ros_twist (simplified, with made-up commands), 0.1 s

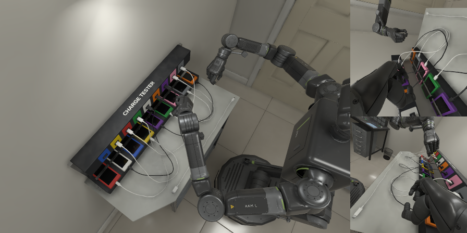R 510 -222 128, -10 15 -98, 23 97 12, 11, tips 18 28 106, 18 65 108, 6 43 74, -10 41 66, -21 39 59. L 608 63 203, 70 -9 -71, 12 99 0, 10, tips 18 -29 106, 18 -65 108, 6 -43 74, -10 -40 66, -21 -39 60. Base. Camera 374 511 1049, 23 -42 -88, -89 -46 -1

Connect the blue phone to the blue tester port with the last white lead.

right_twist: {linear: {x: -0.001, y: 0.003, z: 0.001}, angular: {x: 0.00, y: 0.00, z: 0.00}}
right_gripper: {position: 0.011}
right_thumb: {thumb_x: 0.000, thumb_y: 0.000, thumb_z: 0.000}
right_index: {index_x: 0.000, index_y: 0.000, index_z: 0.000}
right_middle: {middle_x: 0.000, middle_y: 0.000, middle_z: 0.000}
right_ring: {ring_x: 0.000, ring_y: 0.000, ring_z: 0.000}
right_little: {little_x: 0.000, little_y: 0.000, little_z: 0.000}
left_twist: {linear: {x: -0.001, y: 0.003, z: 0.000}, angular: {x: 0.00, y: 0.00, z: 0.00}}
left_gripper: {position: 0.010}
left_thumb: {thumb_x: 0.000, thumb_y: 0.000, thumb_z: 0.000}
left_index: {index_x: 0.000, index_y: 0.000, index_z: 0.000}
left_middle: {middle_x: 0.000, middle_y: 0.000, middle_z: 0.000}
left_ring: {ring_x: 0.000, ring_y: 0.000, ring_z: 0.000}
left_little: {little_x: 0.000, little_y: 0.000, little_z: 0.000}
cmd_vel: {linear: {x: 0.011, y: -0.006}, angular: {z: -0.30}}
